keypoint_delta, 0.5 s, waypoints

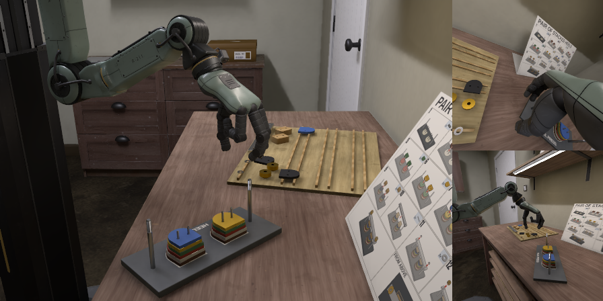R 24 322 876, 0 100 -1, 76 -1 -65, 62, tips 19 15 149, 31 97 150, 8 96 150, -13 49 80. Base. Camera 452, -1 35 94, 100 2 0

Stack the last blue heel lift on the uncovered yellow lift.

R588516677497499504504499499t500499500i500500500m500500500r500500499 B500500500
